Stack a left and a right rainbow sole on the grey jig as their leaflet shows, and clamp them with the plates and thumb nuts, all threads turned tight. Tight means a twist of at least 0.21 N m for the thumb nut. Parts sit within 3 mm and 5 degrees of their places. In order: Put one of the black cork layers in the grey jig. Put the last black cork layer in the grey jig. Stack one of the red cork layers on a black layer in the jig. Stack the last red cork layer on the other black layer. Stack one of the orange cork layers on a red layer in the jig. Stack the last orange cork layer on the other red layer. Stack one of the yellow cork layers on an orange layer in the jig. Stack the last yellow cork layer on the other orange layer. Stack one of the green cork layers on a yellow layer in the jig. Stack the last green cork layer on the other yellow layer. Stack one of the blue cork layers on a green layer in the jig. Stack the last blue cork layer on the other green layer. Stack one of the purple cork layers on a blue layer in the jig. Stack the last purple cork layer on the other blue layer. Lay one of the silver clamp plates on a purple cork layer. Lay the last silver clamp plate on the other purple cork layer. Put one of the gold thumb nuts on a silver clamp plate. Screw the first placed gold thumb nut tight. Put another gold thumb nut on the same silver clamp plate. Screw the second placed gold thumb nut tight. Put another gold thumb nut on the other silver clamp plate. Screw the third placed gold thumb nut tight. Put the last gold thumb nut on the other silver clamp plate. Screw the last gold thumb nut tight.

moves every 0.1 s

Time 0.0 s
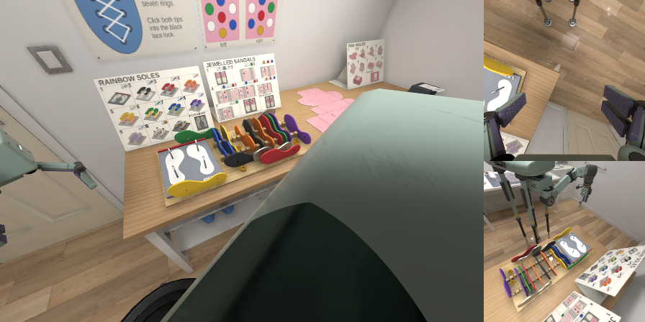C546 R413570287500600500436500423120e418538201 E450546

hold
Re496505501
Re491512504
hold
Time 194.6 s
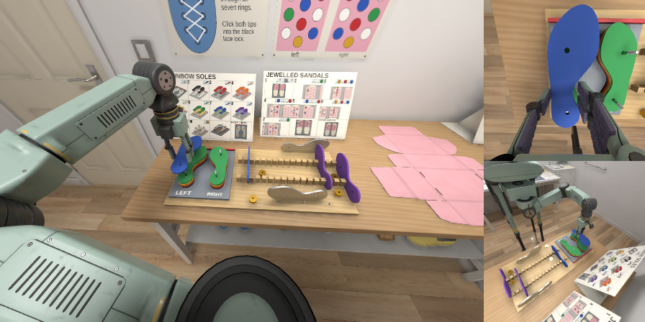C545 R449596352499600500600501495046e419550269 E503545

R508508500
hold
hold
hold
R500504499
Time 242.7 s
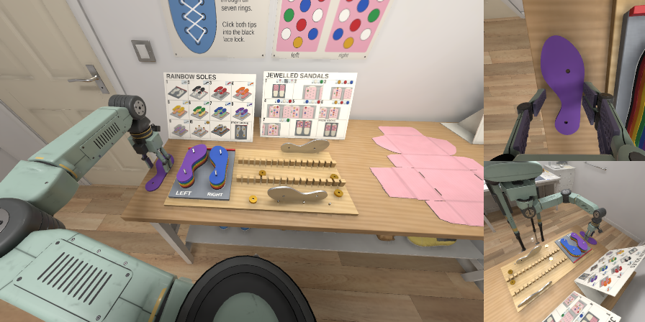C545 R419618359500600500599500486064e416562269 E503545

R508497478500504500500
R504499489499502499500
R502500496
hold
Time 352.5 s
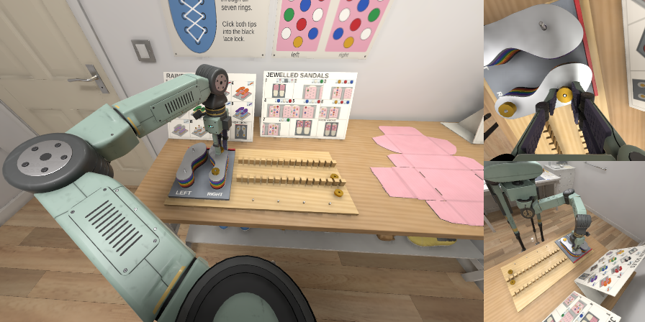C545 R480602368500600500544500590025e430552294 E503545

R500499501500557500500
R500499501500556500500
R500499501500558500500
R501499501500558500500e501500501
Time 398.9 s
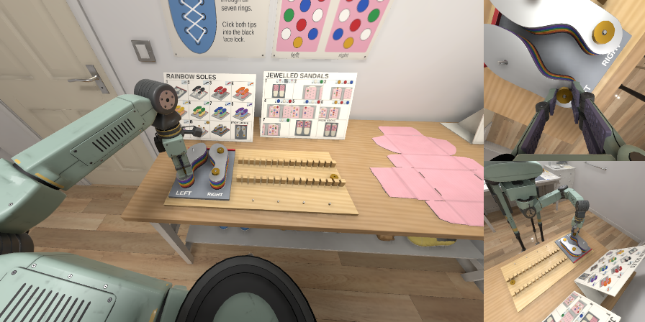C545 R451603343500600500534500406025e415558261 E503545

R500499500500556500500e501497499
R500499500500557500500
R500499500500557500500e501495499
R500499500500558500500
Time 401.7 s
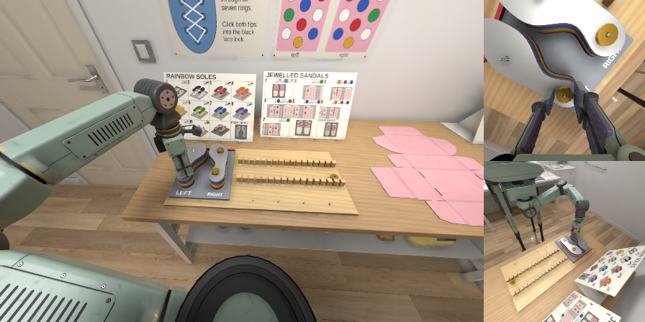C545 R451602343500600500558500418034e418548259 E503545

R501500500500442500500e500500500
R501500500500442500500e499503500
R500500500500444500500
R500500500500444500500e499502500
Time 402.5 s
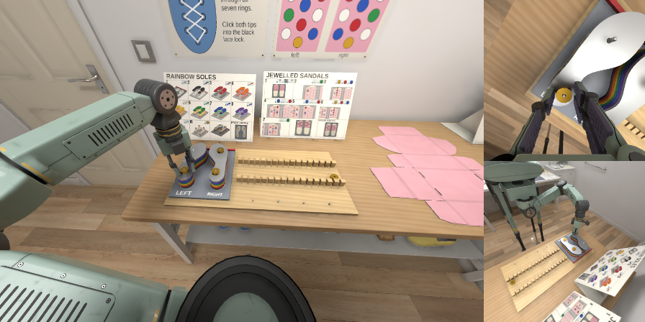C545 R452602343500600500576500565034e418548259 E503545

R500500500500495500500
R500500500500524500500
R501499501500546500500
R501499500500557500500
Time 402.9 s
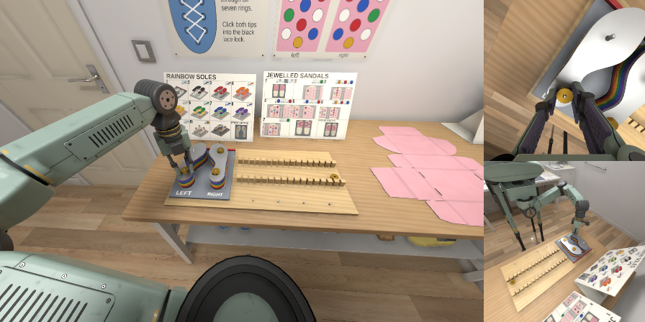C545 R451603342500600500589500545025e417551260 E503545

R501499500500558500500
R501499500500558500500
R501499500500557500500e498510503
R501499500500559500500e499504500
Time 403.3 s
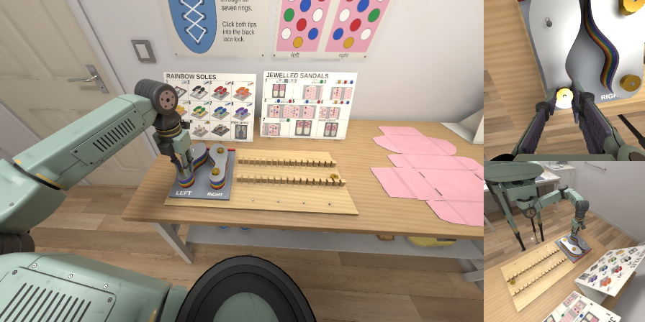C545 R451602343500600500593500464025e415557261 E503545

R501499500500558500500e500501501
R501499500500557500500e501496500
R501499500500559500500
R501499500500558500500e500501501
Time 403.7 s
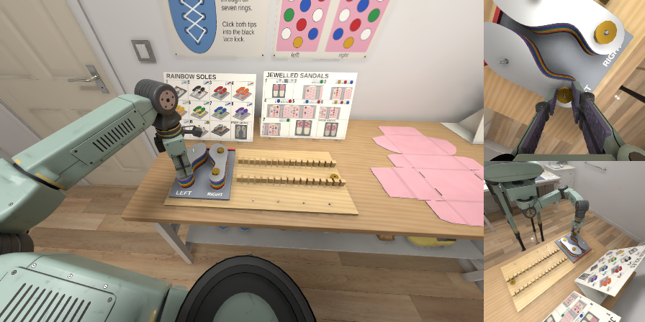C545 R451603343500600500536500407025e415558261 E503545

R501499500500558500500e501498501
R500499499500559500500e500500500
R499499500500558500500e501497500
R499499501500557500500
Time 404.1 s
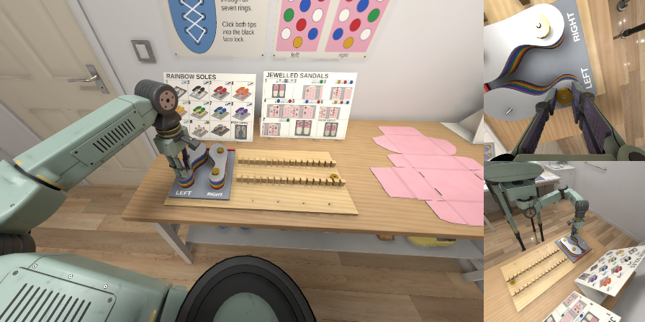C545 R452603342500600500455500411025e415557261 E503545

R499499501500558500500e500500501
R499499501501559500500e501497500
R500499500501554500500
R500499500501534501500
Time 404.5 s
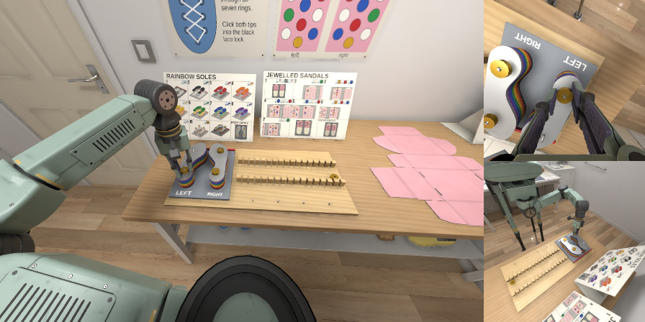C545 R452603342500600500404500472026e415558261 E503545

R500499501500514500500
R500499502500503500500
hold
R500499502501501500515
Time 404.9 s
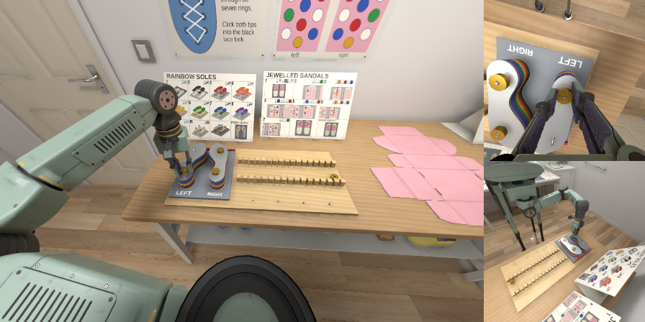C545 R452603342500600499401500483025e415559262 E503545

hold
hold
R500500500500501500500
hold
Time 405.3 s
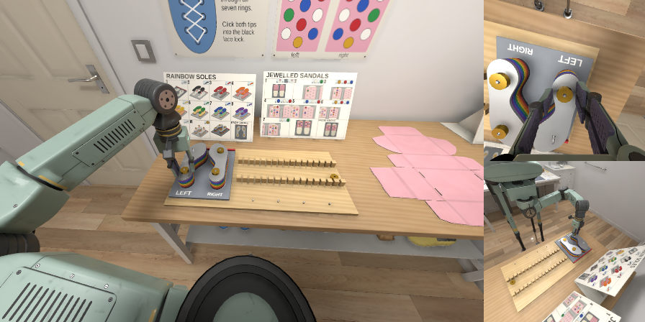C545 R451602343500600500401500484040e415559262 E503545

hold
R501489500500499500500
R505478500500497500500
R521478500500486500500
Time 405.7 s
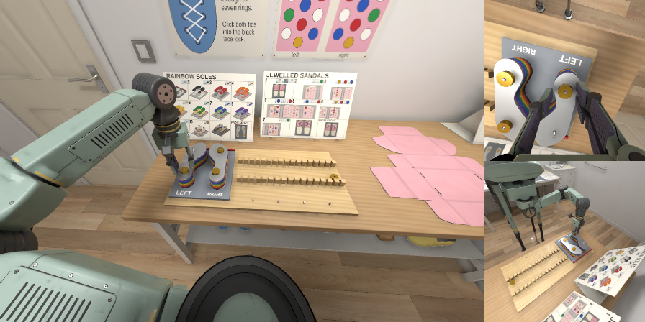C545 R452598343500600500402500483040e416557262 E503545

R540485501500474500500
R553492502500466500500
R557498502500462500500e518469522
R558501502500461500500e517480528
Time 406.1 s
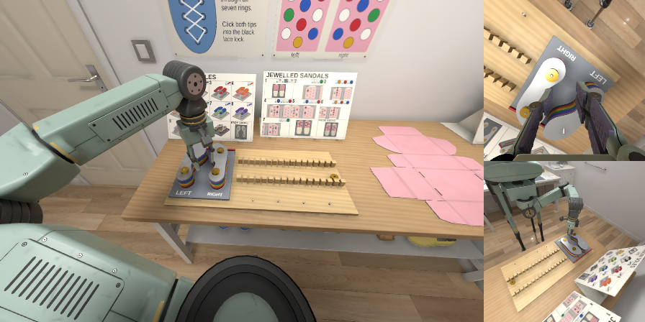C545 R473594343499600500420500440040e421545270 E503545

R558500502500461499500e515496537
R559500502500460499500e515504542
R559500502500461499500e520501542
R559500502500461499500e523501542
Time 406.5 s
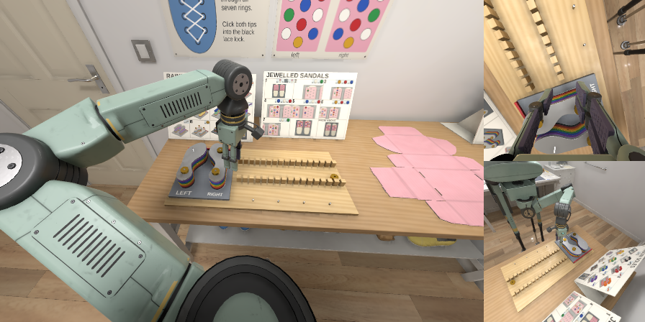C545 R498594344499600500466500406040e429544287 E503545

R558500502500461499500e527504544
R559501502500461499500e532500542
R558501502501461499500e535501540
R559500502501460500500e539500539
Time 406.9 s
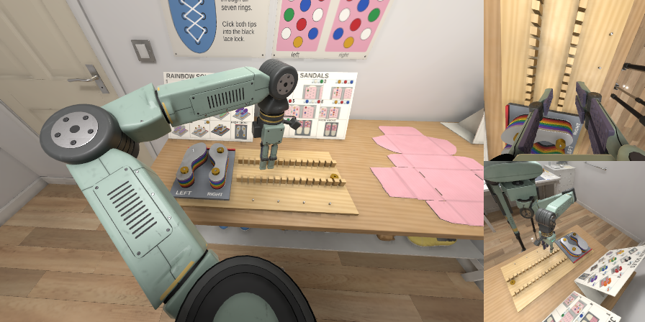C545 R523594345500600500522500402040e443544305 E503545

R560500502500460500500e544499537
R559500502500460499500e546502534
R558500502501460499500e547503530
R558499503501461499500e549505528
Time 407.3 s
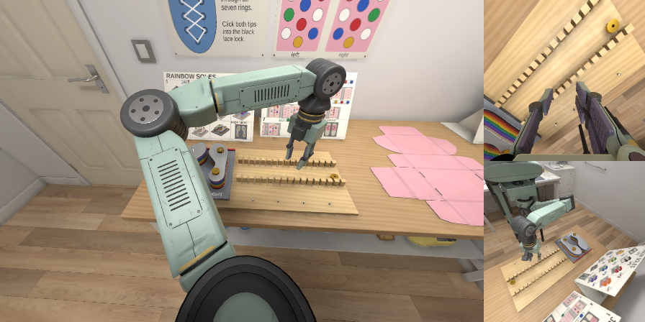C545 R548594346499600500573500431040e463544320 E503545

R558500503501461499500e551499522
R558500502501461499500e553502519
R558501502500461500500e554503515
R556505503500462499500e554500510
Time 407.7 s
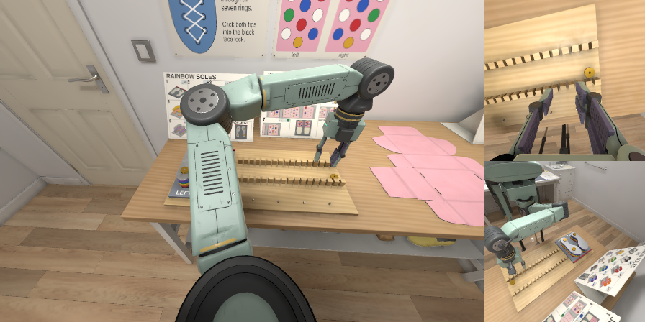C545 R574594346499600499598501482040e486545329 E503545

R550511503501466499500
R534522502501477499500
R515532501501489499500
R503532502
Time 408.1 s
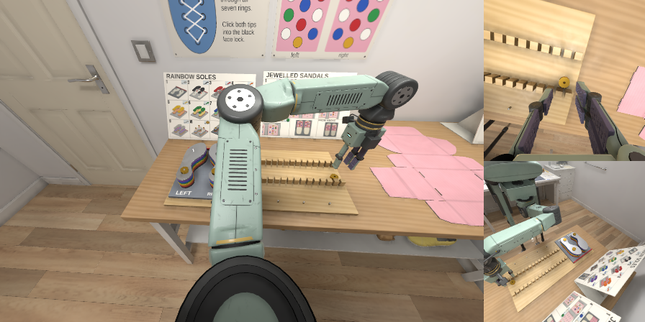C545 R588602347499600500599501517040e500547331 E503545

R500525501
R500513501
R500505501500500500500
hold
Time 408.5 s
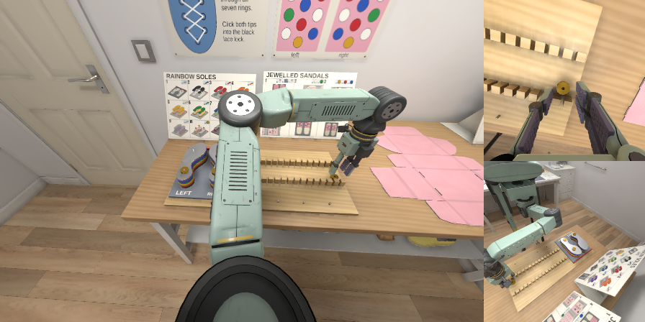C545 R589609347500600500598500517040e500550332 E503545

hold
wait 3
R500503500
R500507500
R500508500
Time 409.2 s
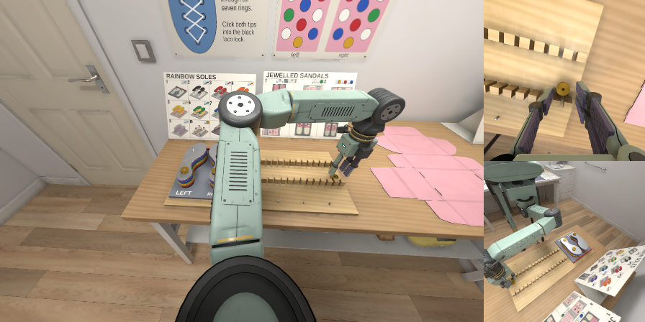C545 R589611347500600500598500517040e500550332 E503545

R500507500
R500505500
hold
hold
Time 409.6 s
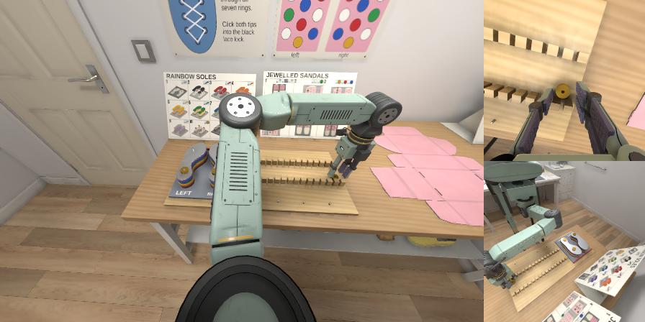C545 R589613347500600500598500517040e500551333 E503545

hold
R500504500
R500509500
R500511500
R500510500
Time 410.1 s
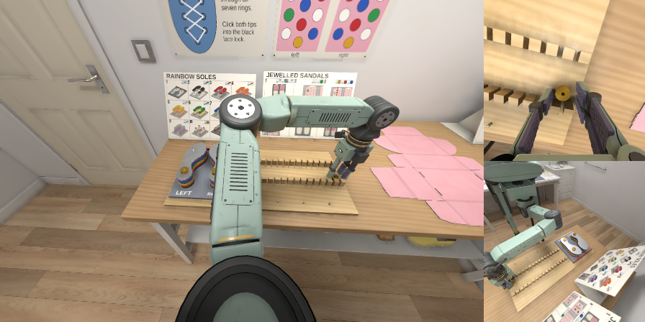C545 R589616347500600500598500517040e500552333 E503545

hold
R500502500
hold
R500500500500499500460
hold
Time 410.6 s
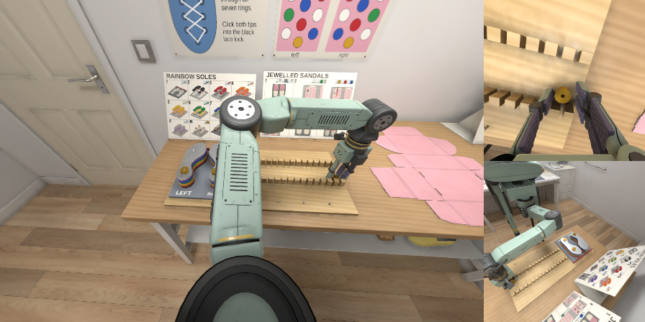C545 R589617347500600500598500518040e500553333 E503545

R500500500500500500500
hold
hold
hold
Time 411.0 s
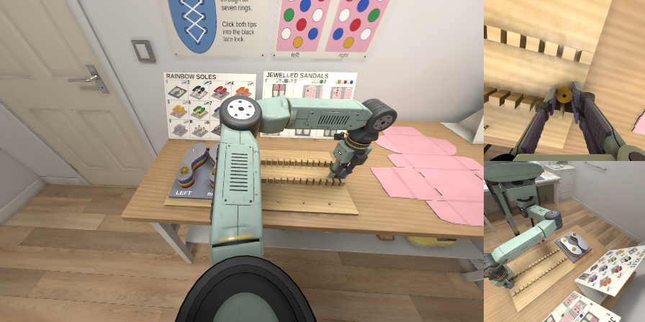C545 R589617347500600500598500518026e500553333 E503545

hold
hold
hold
hold
R500489500
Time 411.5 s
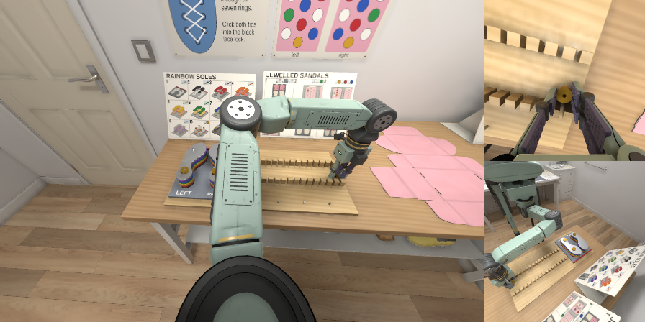C545 R589617347500600500598500518025e500553333 E503545

R500476500
R499459500
R494449501500497500500e497481493
R476456504500488500500e480492496
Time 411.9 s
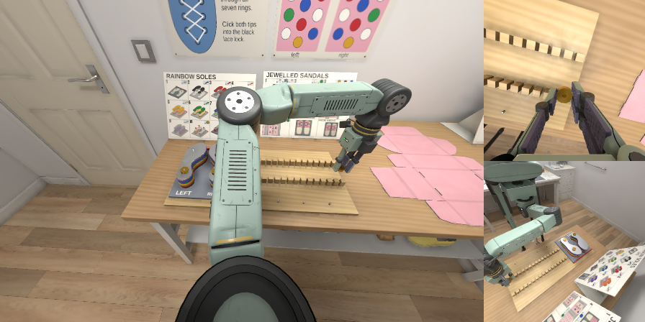C545 R588602347500600500598500519025e499547331 E503545

R455471507500479500500e461496495
R441486510500473500500e448495490
R437496511499470501500
R434500511499468501500
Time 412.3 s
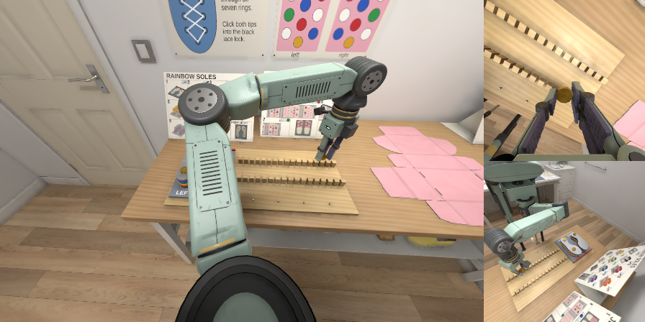C545 R566594351501600501585499552025e479544327 E503545

R433501511499468501500e445503481
R434501510499469500500e448512482
R436501511499469500500e453509478
R434501512500468501500e455502472
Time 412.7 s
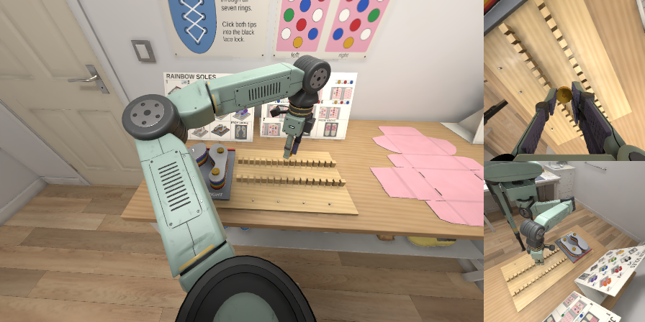C545 R538594356501600500552499585025e456547318 E503545

R436500511500469501500
R436500510500469501500
R435501511499469501500
R435500511500469500500
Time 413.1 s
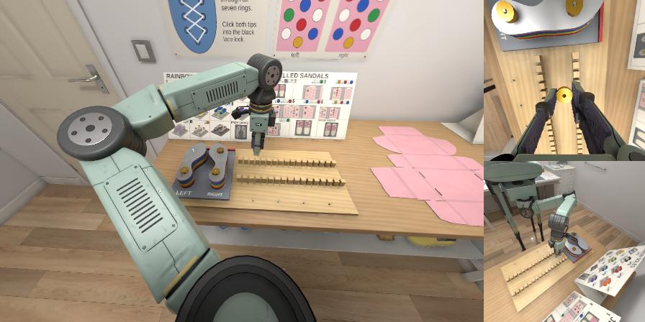C545 R511594360500600500509500600025e441546305 E503545

R435500511500469500500e474500469
R435500511500469501500e478502472
R435500511500469501500
R435500511500469501500
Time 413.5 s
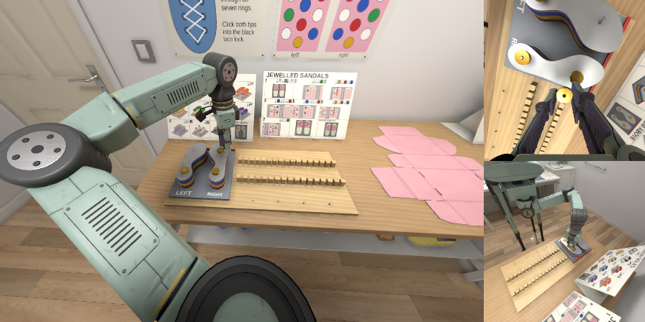C545 R483594365500600500464500593025e431546292 E503545

R436500510500469500500
R441500510500472500500
R447501509500475501500
R464506506500483501500
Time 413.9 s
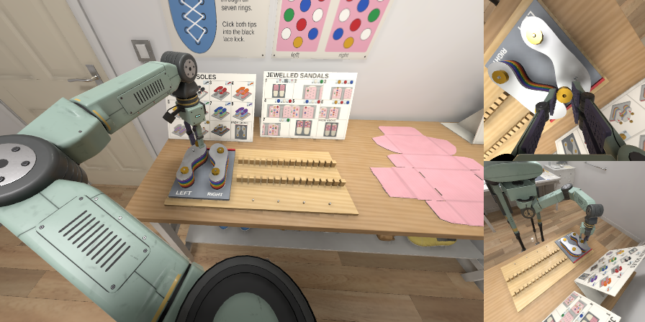C545 R458594369501600500429501570025e427545285 E503545

R482510503500491501500
R494508502500496501500
hold
hold
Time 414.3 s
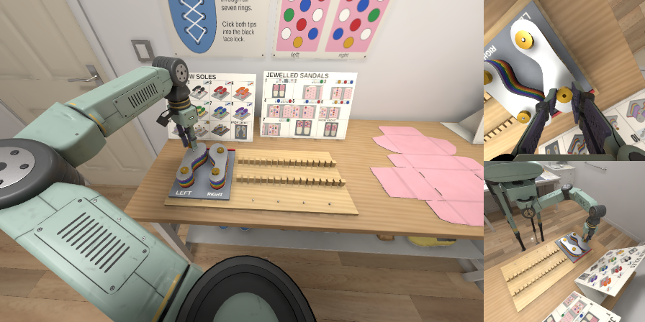C545 R453597370500600500423500564025e426546284 E503545

hold
R500502500500499500500
R500504500500497500500
R500506500500497500500
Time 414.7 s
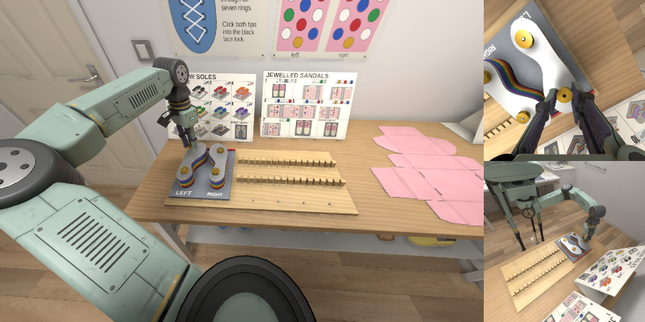C545 R453598370500600500422500562025e426546284 E503545

R501505500
R501503500
hold
hold
hold
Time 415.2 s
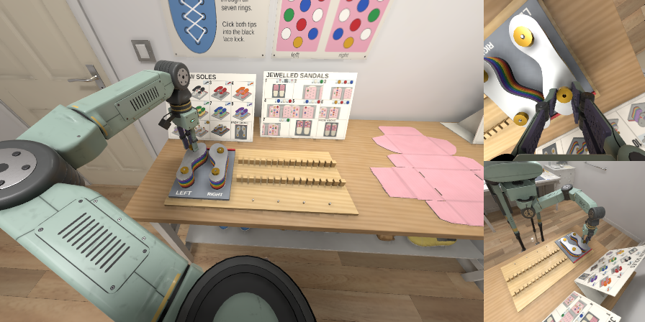C545 R453599370500600500421500561025e426547284 E503545

R500504500
R500508500
R500507499
hold
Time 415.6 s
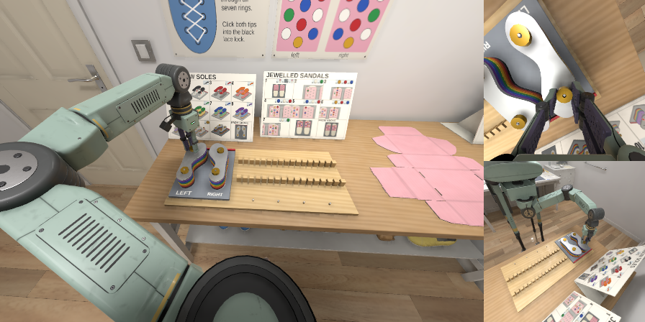C545 R453601370500600500421500561025e426548284 E503545

hold
R501502500500523499500
R501502500500546500500e495515502
R501502500500556500500
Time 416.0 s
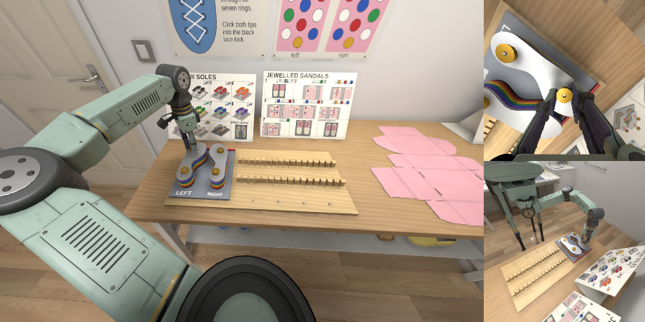C545 R453602370500600500453500588025e425550285 E503545

R500502500500557499500
R500502499500557500500
R501502499500558500500
R501501500500556500500
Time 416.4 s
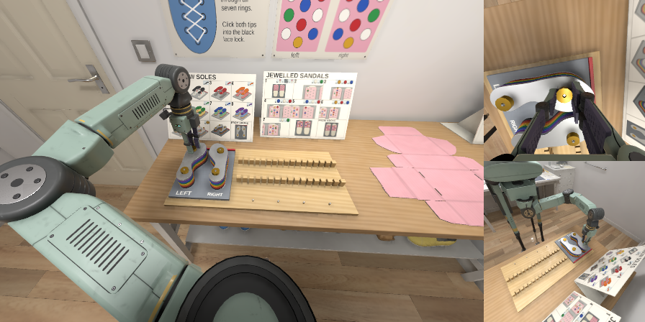C545 R453602370500600500533500594025e424555286 E503545

R501501500500558500500
R500501500500557500500
R500501500500557500500e500499499
R500501500500557500500
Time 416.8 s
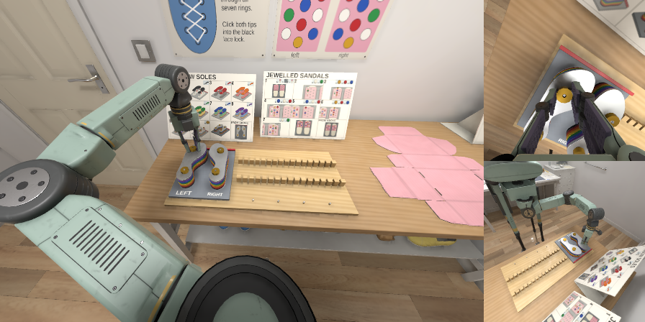C545 R453601370500600500592500538025e423558286 E503545

R501501500500556500500
R501501500500556500500e499506501
R501501500500558500500e501496500
R500501500500557500500
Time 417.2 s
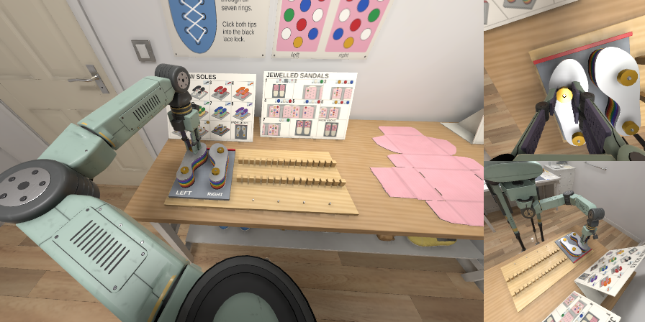C545 R453601370500600500591500458025e423558286 E503545

R500501500500556500500
R500501500500557500500e500500500
R501501500500557500500e501494498
R501501500500556500500
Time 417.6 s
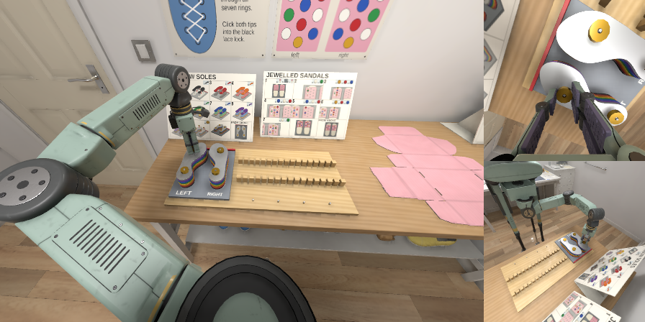C545 R453601370500600500530500404025e423557286 E503545

R501501500500556500500
R500501500500556500500e499500498
R500501500501557500500e500495498
R500501500501557500500
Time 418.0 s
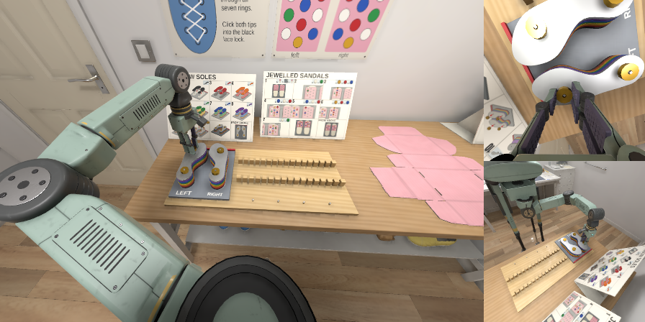C545 R453602370500600500449500414025e423557287 E503545

R501501500500557500500
R501501500500556500500e500497498
R501501500500557500500
R500501500500557500500e499502499
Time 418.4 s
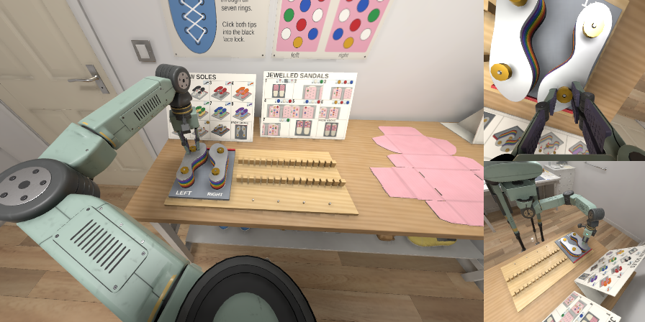C545 R453602370500600500402500479025e423558287 E503545

R500501500500552500500
R501501500500534500500
R501501500500513500500
hold
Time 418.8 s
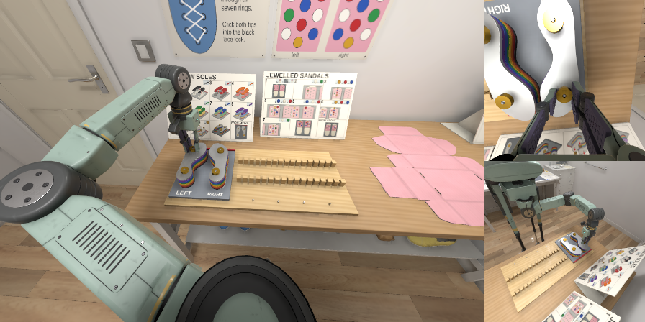C545 R453602370500600500402500520025e423559287 E503545

hold
R500500500500497500510
R500500500500492500509
R500500500500473500500
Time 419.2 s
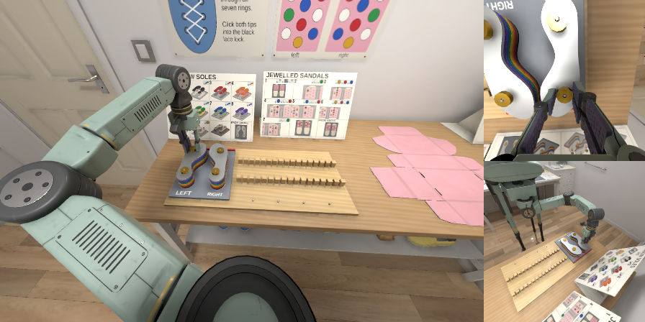C545 R453602370500600500401500510032e423559287 E503545

R500500500500454500500
R500500500500445500500
R500500500500444500500
R500499500501443500500
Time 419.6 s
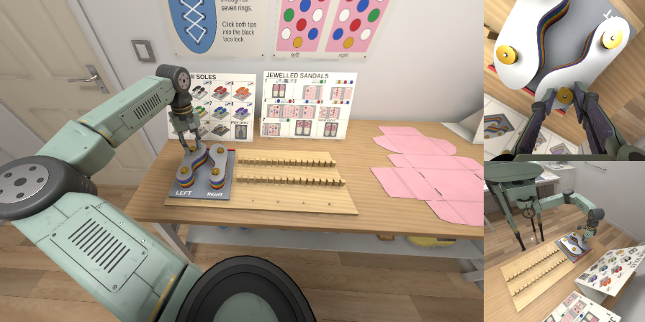C545 R453602370500600500423500436034e424556286 E503545

R500499500501443500500
R500500500500443500500
R500500500500444499500e504486497
R500500500500443499500
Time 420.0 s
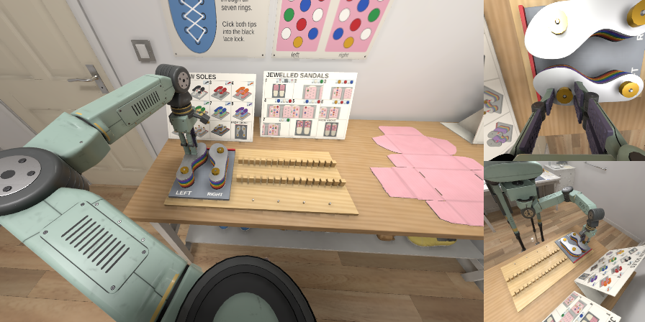C545 R453601370500600500496500400034e425550285 E503545

R500500499500443500500
R500500500500444500500e500498499
R500500500500444500500
R500500500500444500500e501498501
